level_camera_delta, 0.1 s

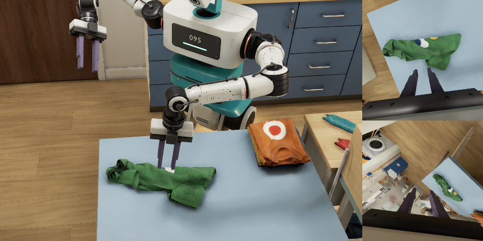R -319 920 1333, 6 54 -84, 80 47 36, 44. L -29 1066 999, -12 99 -7, 99 12 2, 32. Base. Camera 2037, 1 66 75, 100 -2 0

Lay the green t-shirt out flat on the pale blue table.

R505512472508504496500 L512504495499515498500 B500500500
